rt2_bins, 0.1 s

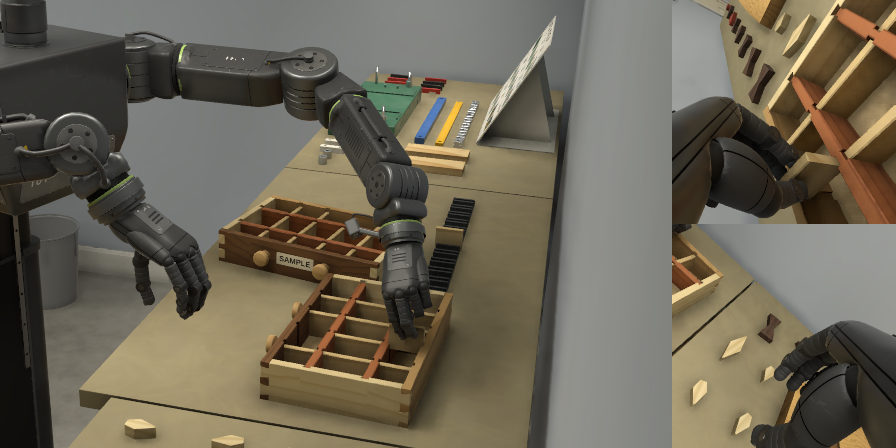R 522 -255 217, 0 1 -100, 96 27 0, 39, tips 13 14 104, 18 65 106, 3 65 105, -10 65 103, -23 67 91. L 674 71 79, 30 8 -95, -30 95 -1, 3, tips 13 -29 105, 21 -44 105, 5 -46 105, -9 -36 47, -18 -35 43. Base. Camera 1162 -1037 720, -45 81 -38, 87 50 4

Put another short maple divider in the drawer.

0 128 128 128 128 128 128 133 128 128 128 128 128 128 128 128 128 128 128 128 128 128 128 128 128 121 128 128 128 255 128 128 128 128 128 128 128 128 128 128 128 128 128 128 128 128 128 128
